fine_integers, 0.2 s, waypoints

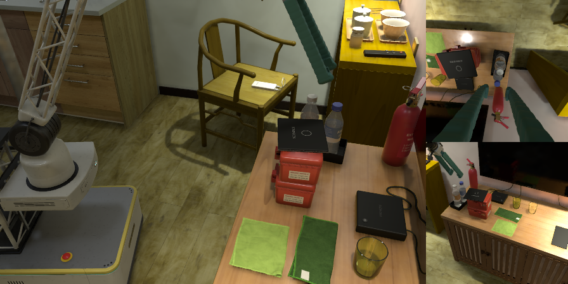R 1106 -67 323, 47 -16 -87, 34 94 0, 65. Camera 783 -1151 843, -3 81 -59, 100 1 -4
110649,-6717,32260,4481,25821,-1144,6493

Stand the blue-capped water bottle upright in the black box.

109963,-6520,33344,4488,25869,-1154,6493
